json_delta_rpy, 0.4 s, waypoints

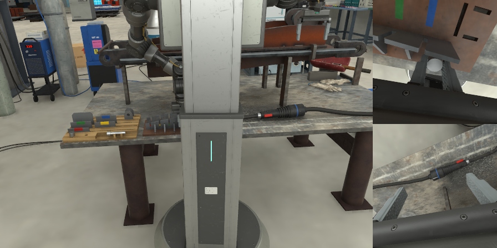R 356 -462 463, 0 0 -100, 0 100 0, 110. L 300 144 47, 0 1 -100, 13 -99 -1, 26. Base. Camera -1046 3 678, 90 8 -42, 7 -100 -4

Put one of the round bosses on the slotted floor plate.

{"right": {"position": {"x": -0.2, "y": 0.2, "z": 0.0}}, "left": {"position": {"x": -0.5, "y": 0.7, "z": -1.5}, "rotation": {"roll": -0.3, "pitch": -0.2, "yaw": 0.1}, "grip": 0.00}, "base": {"forward": 0.0, "left": 0.0, "turn_left": 0.1}}
